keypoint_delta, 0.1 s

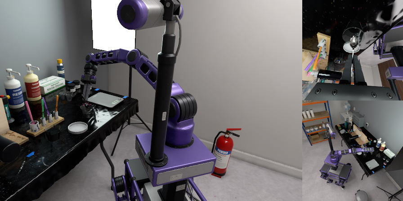R -344 549 1123, -6 79 -61, 100 1 -8, 5. Camera 1444, 3 43 90, 100 -7 0

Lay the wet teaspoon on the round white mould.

R497490478507520530497520531
